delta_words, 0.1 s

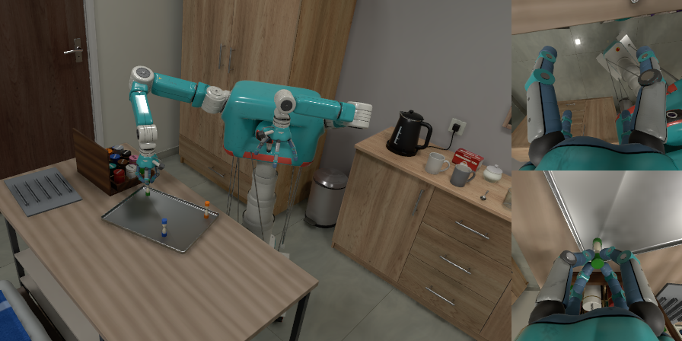R -329 993 1489, 0 100 0, -100 0 -7, 16, tips 0 -13 124, 15 0 124, 0 16 124, -15 0 124. L 165 763 1392, 0 100 0, -99 0 10, 126, tips 0 73 123, 73 0 123, 0 -73 123, -73 0 123. Base. Camera 1071, 6 51 86, 99 -12 0

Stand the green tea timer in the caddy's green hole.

R right 0 tipaway 0 close 16t500503497i495500497m500495497r505500497 L right 0 B500500500
